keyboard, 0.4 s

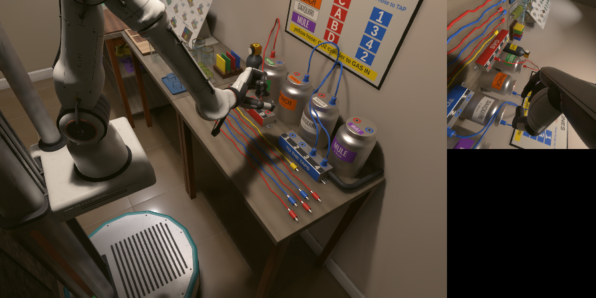R 183 610 834, 92 34 19, -20 -3 98, 13, tips 24 42 155, 25 91 157, 9 61 105, -14 58 93, -31 56 83. Base. Camera 866, 2 72 69, 100 -2 0

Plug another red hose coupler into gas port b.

> a21 r3 s25 ring 0 -1 1 little 0 -1 0
